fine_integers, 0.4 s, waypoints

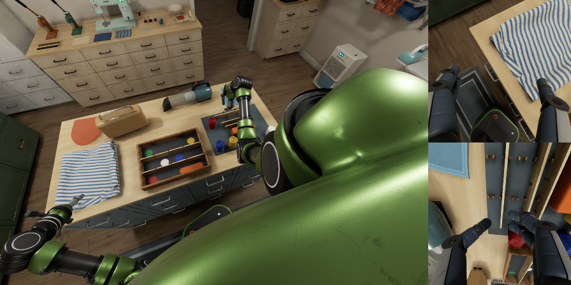R 614 -482 124, 9 13 -99, -99 11 -8, 28, tips 0 -23 145, 12 22 147, -12 22 147. L 467 433 157, 40 32 -86, 63 -77 1, 126, tips 0 75 145, 12 -74 147, -12 -74 147. Base. Head -34 60. Camera 90 -40 845, 41 -28 -87, -56 -83 0
61447,-48203,12389,-19976,22146,526,2844,0,-2319,14534,1152,2243,14692,-1152,2227,14685,46653,43252,15719,-27098,-9699,-7402,12610,0,7517,14543,1152,-7409,14653,-1151,-7409,14653,0,0,0,-5945,10512

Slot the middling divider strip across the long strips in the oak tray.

60483,-51945,8461,-19331,24885,2176,2912,0,-2292,14511,1152,2276,14644,-1151,2239,14638,46660,43263,15707,-27101,-9704,-7396,12610,0,7519,14542,1152,-7410,14652,-1151,-7410,14652,-23,12,1,-5934,10511
